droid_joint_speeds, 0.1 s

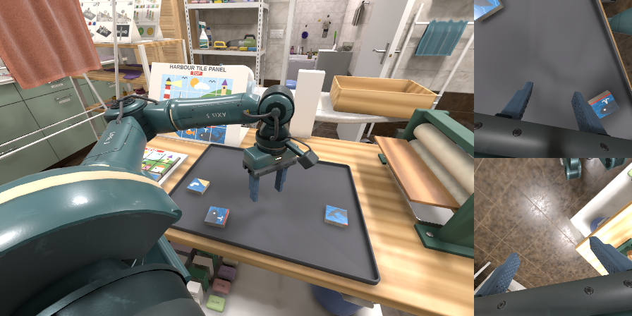R joints -13 131 37 94 -48 102 -153, 380 -338 1098, 0 0 -100, 0 100 0, 110. L joints 87 68 -76 121 -85 100 -50, 376 285 867, -1 0 -100, -97 23 1, 62. Torso joints 252. Base. Head 49 34. Camera 88 67 1199, 55 62 -56, 75 -66 0

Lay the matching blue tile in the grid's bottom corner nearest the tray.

[0.01, -0.01, 0.00, 0.03, 0.00, 0.00, 0.01, 0.00, -0.04, -0.95, -0.06, -0.68, -0.19, -0.03, -1.28, 0.44, 0.004, 0.000, 0.000, 0.00, 0.00, 0.00]
